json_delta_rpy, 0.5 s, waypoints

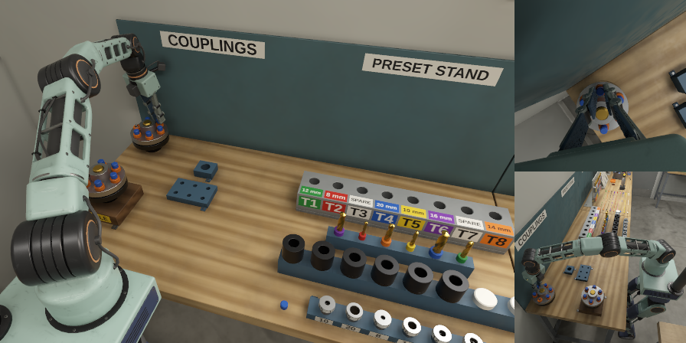R 718 232 114, 20 -6 -98, -32 -95 0, 17. Base. Camera -225 -414 797, 72 21 -66, 28 -96 -1

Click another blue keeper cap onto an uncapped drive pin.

{"arm": {"position": {"x": -0.2, "y": 0.6, "z": -8.7}, "grip": 0.00}, "base": {"forward": 0.1, "left": 0.1, "turn_left": 0.0}}
